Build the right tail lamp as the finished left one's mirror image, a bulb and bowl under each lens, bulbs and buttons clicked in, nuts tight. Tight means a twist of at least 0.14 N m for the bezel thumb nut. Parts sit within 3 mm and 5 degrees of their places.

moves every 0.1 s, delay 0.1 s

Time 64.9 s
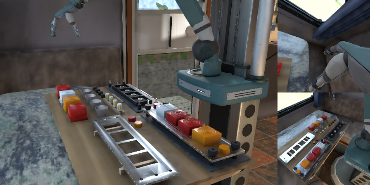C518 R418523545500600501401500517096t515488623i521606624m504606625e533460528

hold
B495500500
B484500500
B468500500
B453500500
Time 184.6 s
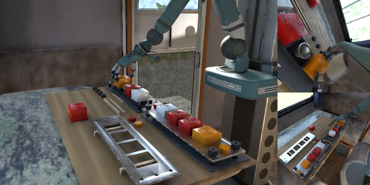C518 R483572537477592532411493455050t516514624i524579625m507579625e576457537

R496505502500501496500
R497504502500500497500
R498503501
R499501500500500499500
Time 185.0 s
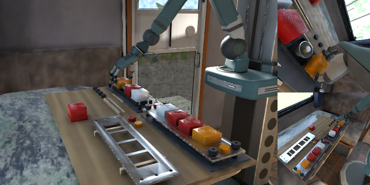C518 R481575538483593532410499456050t516514624i524579625m507579625e573458538

R500500500
hold
Rt500504500m500498500
Rt500501500i500499500m500499500
Rt500499500i500501500m500501500
Rt500497500i500504500m500503500
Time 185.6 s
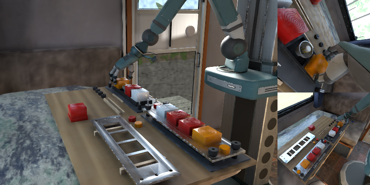C518 R481575538483593532410500456051t516513624i524579625m507579625e573459538

Rt500495500i500506500m500506500
Rt500494500i500506500m500506500
Rt499496500
hold
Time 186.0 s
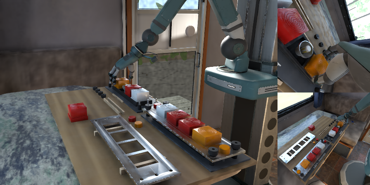C518 R481575538483593532410500456063t516508624i524586625m507585625e573459538

R500498500
R500491500
R500483499
R498475495499500500500
R495472488498499500500
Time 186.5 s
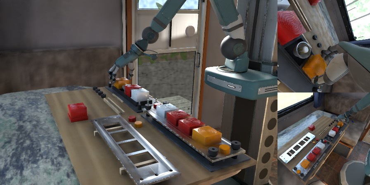C518 R481571538483593532410499456064t515507624i524586625m507586625e575457538

R489477475497498499500
R483486464495498498500
R480494456494498498500
R479497452493499498500
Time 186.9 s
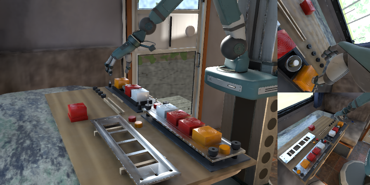C518 R477562528484595528411499454064t515507624i524586625m507586625e578456536

R478498448493499497500
R477499447493499497500
R477500446493499497500
R478500446493500498500
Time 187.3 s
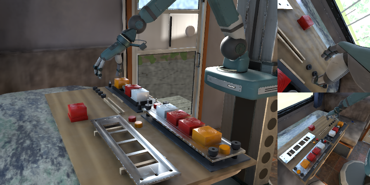C518 R468562508488597519412498453064t515507624i524586625m507586625e570460530

R478500446493501497500
R478500447494501497500
R478501448494501497500
R479502450494501497500
